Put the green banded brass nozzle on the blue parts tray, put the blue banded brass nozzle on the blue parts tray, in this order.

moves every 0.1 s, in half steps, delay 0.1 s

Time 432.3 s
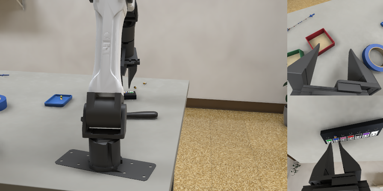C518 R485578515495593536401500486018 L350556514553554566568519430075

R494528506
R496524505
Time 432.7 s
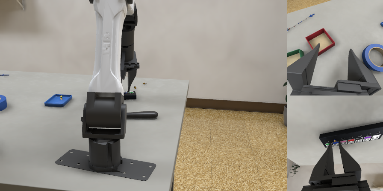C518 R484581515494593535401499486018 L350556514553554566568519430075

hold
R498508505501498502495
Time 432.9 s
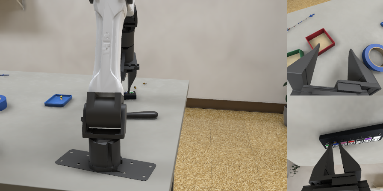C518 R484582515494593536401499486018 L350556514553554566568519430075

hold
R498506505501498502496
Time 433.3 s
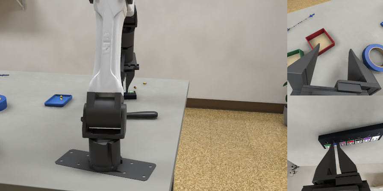C518 R484582515494593536401499486009 L350556514553554566568519430075

hold
R498506501
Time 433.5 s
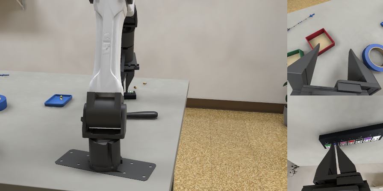C518 R484582515494593536401499486006 L350556514553554566568519430075

R498496496498498501500
R497484490496498500500
R498474488
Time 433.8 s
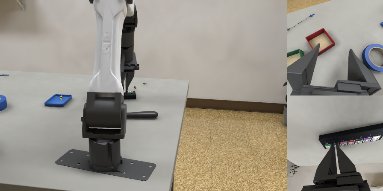C518 R484582515494593536401499486006 L350556514553554566568519430075

R499464489
R500462491
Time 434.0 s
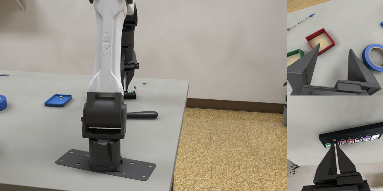C518 R484580515494593536401499486006 L350556514553554566568519430075

R499464494497498499500
hold
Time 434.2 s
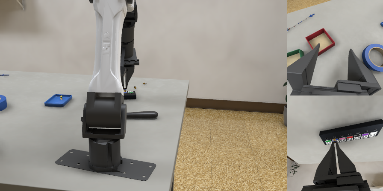C518 R484577515494593536401499486006 L350556514553554566568519430075

hold
R501492493
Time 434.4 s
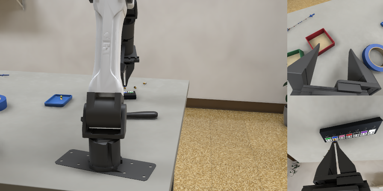C518 R484576515494593535401499485006 L350556514553554566568519430075

hold
R498494496
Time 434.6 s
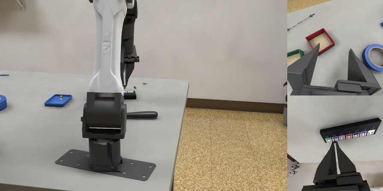C518 R484576514494594535401499486006 L350556514553554566568519430075

R485494490499500498500
R467494481497500499500
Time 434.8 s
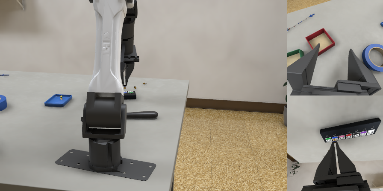C518 R484575514494594535401499485006 L350556514553554566568519430075

R431490469496498497500
R398486460496496497500
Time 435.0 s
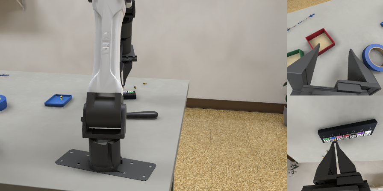C518 R481575513493594534401499484006 L350556514553554566568519430075

R370484453496492497500
R354488449497490499500
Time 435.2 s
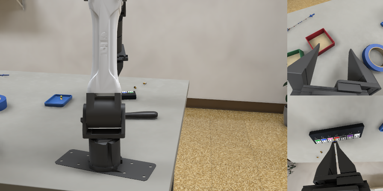C518 R472574511493594534402499481006 L350556514553554566568519430075

R344496453497490499500
R340506457500490500500
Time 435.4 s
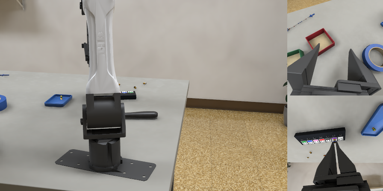C518 R461573507491594533403499476006 L350556514553554566568519430075

R351520465501496502500
R371536472503500501500
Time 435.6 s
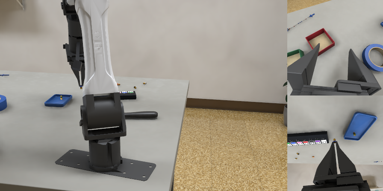C518 R448573504489594532404499471006 L350556514553554566568519430075

R406550483
R441554491
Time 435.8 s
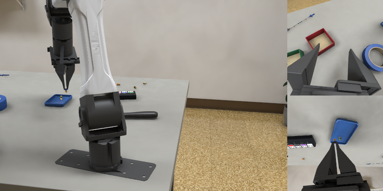C518 R438576501488594531405498468006 L350556514553554566568519430075

R472548499
R489536506503508501500
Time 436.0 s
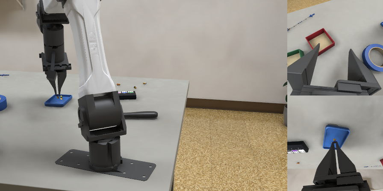C518 R433580499488595530405498469006 L350556514553554566568519430075

R496522509
hold
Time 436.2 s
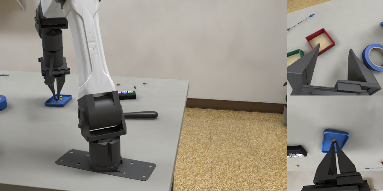C518 R433583498489595531405498470006 L350556514553554566568519430075

hold
R498508508504502500512
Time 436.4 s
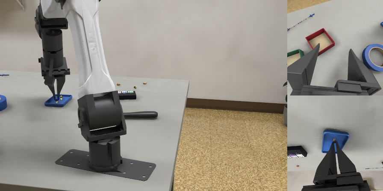C518 R433583499489595531404498471006 L350556514553554566568519430075

hold
hold
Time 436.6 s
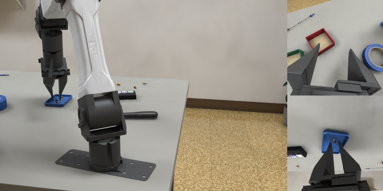C518 R433583499489594531404498471018 L350556514553554566568519430075

hold
R503494501499502498500
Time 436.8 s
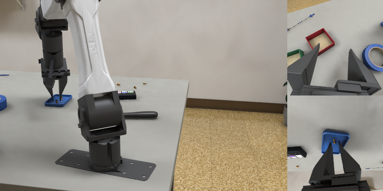C518 R432584499488594532404498470018 L350556514553554566568519430075

R509480491496502497500
R515458481493502495503
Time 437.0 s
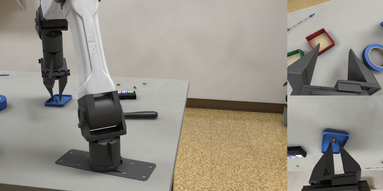C518 R432583499488594532404498471018 L350556514553554566568519430075

R520436469491504496500
R525414454491504496531
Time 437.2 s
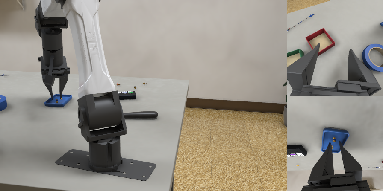C518 R433581499489594531404498471021 L350556514553554566568519430075

R532406437
R536412424490504499528
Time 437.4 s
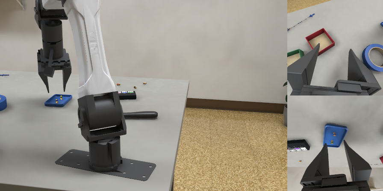C518 R434574497489594531404498471052 L350556514553554566568519430075

R538426420490504499500
R534446429491504500504
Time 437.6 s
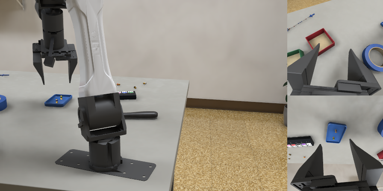C518 R436567493488594531404498471071 L350556514553554566568519430075

R526466443
R517480461
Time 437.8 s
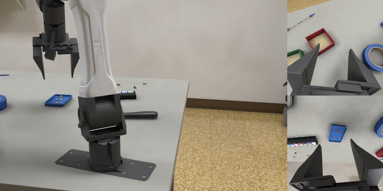C518 R439562488489595530404498472075 L350556514553554566568519430075

R509490475
hold
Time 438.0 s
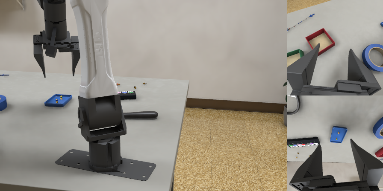C518 R440561486489595529404498472075 L350556514553554566568519430075

R501498490
hold
